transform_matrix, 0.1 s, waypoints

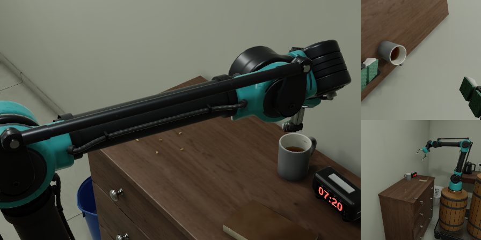R 735 27 335, 41 61 -67, 47 49 73, 115. Camera -15 -638 988, 48 66 -58, 80 -60 -3
matrix: -0.782 0.470 0.409 0.735 0.617 0.493 0.614 0.027 0.087 0.733 -0.675 0.335; gripper: 0.115

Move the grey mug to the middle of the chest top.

matrix: -0.839 0.397 0.372 0.746 0.545 0.608 0.578 0.035 0.003 0.688 -0.726 0.318; gripper: 0.096
